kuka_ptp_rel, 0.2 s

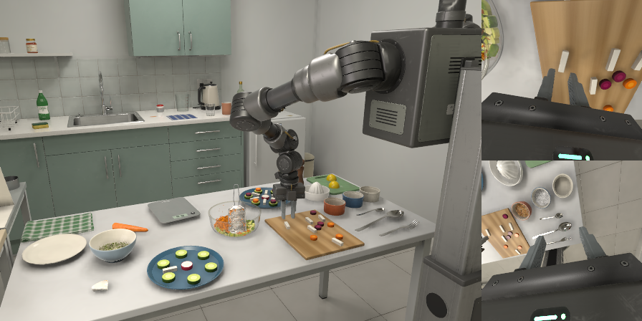R joints 111 35 -117 110 -71 11 -14, 500 -259 372, 0 0 -100, -3 -100 0, 60. L joints 68 27 -113 91 -57 -20 -43, 443 217 67, 0 0 -100, -26 -97 0, 25. Torso joints 896. Base. Camera -655 866 665, 88 -37 -29, -39 -92 -1

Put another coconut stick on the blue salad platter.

L: PTP_REL {A1 -2.29, A2 -1.16, A3 -0.63, A4 -4.24, A5 2.66, A6 0.24, A7 -3.40}
L: GRIP(20.9)
